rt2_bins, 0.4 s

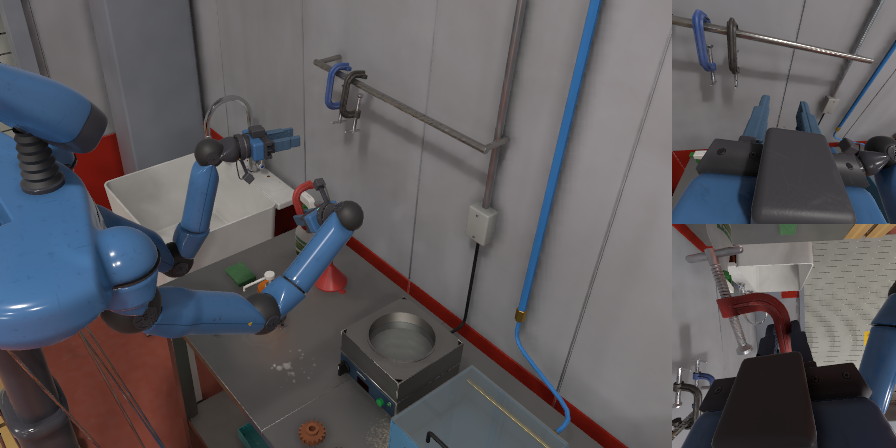R 654 44 419, -2 87 -50, -99 -9 -12, 21. L 673 114 629, 98 -21 -1, -21 -98 1, 40. Camera -171 -1164 1437, 50 64 -58, 79 -61 1

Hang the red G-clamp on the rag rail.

0 150 146 181 158 166 98 254 116 116 113 129 130 120 146
